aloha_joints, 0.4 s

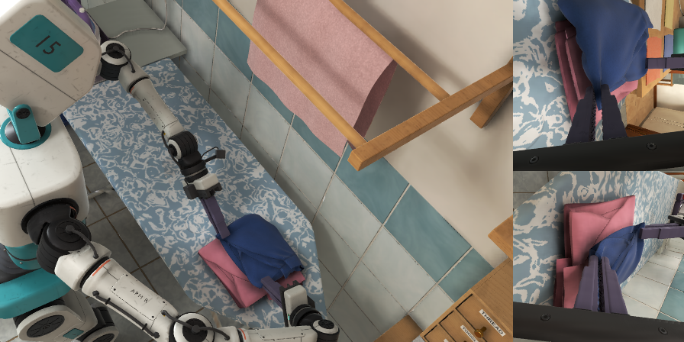R joints 70 65 -82 46 143 -94 -20, 475 -419 68, 6 81 -58, 5 58 82, 4. L joints 84 5 -103 84 -91 25 85, 448 -236 63, 9 -78 -62, 8 -62 78, 9. Torso joints 372. Base. Camera -20 -817 1361, 40 44 -80, 84 -52 14
[1.458, 0.086, -1.790, 1.473, -1.586, 0.439, 1.482, 0.07, 1.217, 1.135, -1.436, 0.812, 2.504, -1.642, -0.342, 0.03, 0.372, 0.000, 0.000, 0.000]

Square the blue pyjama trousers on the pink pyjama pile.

[1.469, 0.087, -1.809, 1.513, -1.642, 0.424, 1.554, 0.07, 1.192, 1.201, -1.427, 0.905, 2.516, -1.606, -0.329, 0.01, 0.372, 0.000, 0.000, 0.000]
